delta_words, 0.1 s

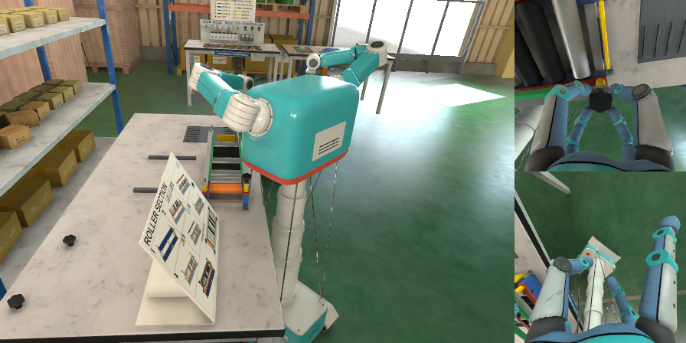R 287 518 1639, -1 100 0, 64 1 -77, 32, tips 0 -23 123, 92 0 112, 0 23 123, -94 0 111. L -38 601 1485, 0 100 0, -66 0 75, 39, tips 0 26 123, 26 0 122, 0 -26 122, -26 0 123. Base. Camera 1586, 3 49 87, 100 -6 0

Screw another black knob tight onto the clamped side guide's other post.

R right 0 open 1t500500500i504500496m500501500r497500497 L up 1 ccw 27 open 1t500499500i501500500m500499500r500500500 B500500500
